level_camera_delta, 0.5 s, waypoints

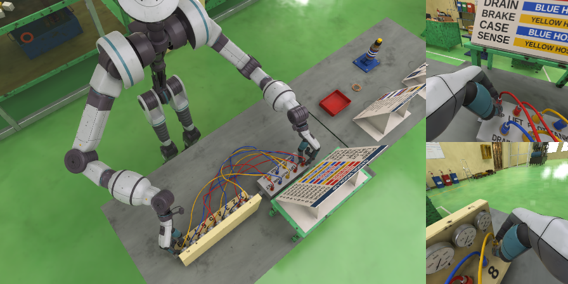R -152 1504 269, 52 81 -26, -49 4 -87, 1, tips 20 44 153, 24 74 155, 9 56 78. L 475 1498 707, -24 80 -55, -93 -3 37, 1, tips 21 -43 153, 24 -74 156, 9 -56 78. Base. Camera 1580, 0 88 48, 100 0 0

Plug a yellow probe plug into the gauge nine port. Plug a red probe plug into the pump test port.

R502480498500500500501t502500500i500499499m500499515 L499482496500500500499t501498499i501504498m500502515 B500500500
